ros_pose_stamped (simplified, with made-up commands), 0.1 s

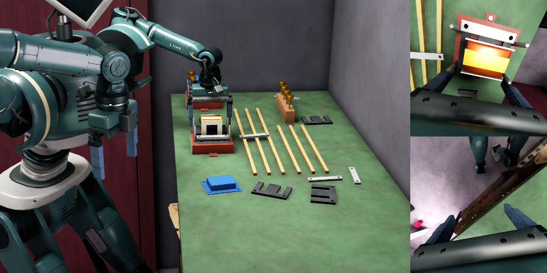R 291 -198 1051, 0 0 -100, 0 100 0, 110. L 165 512 862, 0 0 -100, -87 -50 0, 107. Base. Camera 986 -1203 1623, -40 83 -39, 90 44 0
right_pose: {position: {x: 0.2913, y: -0.1977, z: 1.0512}, orientation: {x: 0.000, y: 1.000, z: 0.001, w: 0.000}}
right_gripper: {position: 0.1100}
left_pose: {position: {x: 0.1649, y: 0.5121, z: 0.8622}, orientation: {x: -0.865, y: 0.502, z: 0.001, w: 0.002}}
left_gripper: {position: 0.1068}
base: {forward: 0.0000, left: 0.0000, turn_left: 0.000}

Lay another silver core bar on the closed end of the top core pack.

right_pose: {position: {x: 0.2912, y: -0.1976, z: 1.0515}, orientation: {x: 0.000, y: 1.000, z: 0.001, w: 0.000}}
left_pose: {position: {x: 0.1690, y: 0.5216, z: 0.8910}, orientation: {x: -0.868, y: 0.497, z: 0.000, w: 0.002}}
base: {forward: -0.0001, left: 0.0002, turn_left: 0.000}
